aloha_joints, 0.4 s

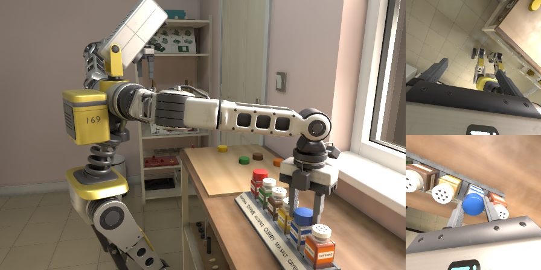R joints 65 107 -75 69 -80 84 129, 204 -704 103, 0 0 -100, 22 -97 0, 43. L joints 159 60 -114 114 -44 110 -125, 280 260 360, 0 0 -100, 0 -100 0, 110. Torso joints 409. Base. Camera -340 -1083 452, 56 79 -25, 82 -58 0
[2.770, 1.040, -1.986, 1.985, -0.777, 1.926, -2.174, 1.00, 1.140, 1.866, -1.310, 1.196, -1.400, 1.473, 2.253, 0.39, 0.409, 0.000, 0.000, 0.000]

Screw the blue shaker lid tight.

[2.769, 1.039, -1.986, 1.986, -0.776, 1.925, -2.173, 1.00, 1.152, 1.866, -1.324, 1.201, -1.403, 1.461, 2.663, 0.30, 0.409, 0.000, 0.000, 0.000]
